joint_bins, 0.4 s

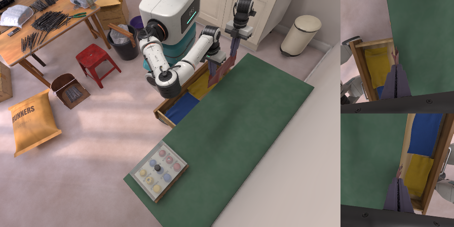R joints 101 45 -91 132 -86 85 11, 344 -128 931, 12 8 -99, -96 24 -10, 2. L joints 87 29 -78 114 -91 94 -20, 390 51 931, 6 -12 -99, 96 -25 9, 2. Torso joints 315. Base. Camera 518 -750 1702, -30 35 -89, 86 49 -10

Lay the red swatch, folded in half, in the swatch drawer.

113 136 116 146 100 119 139 6 116 125 117 138 109 118 138 6 128 128 128 128
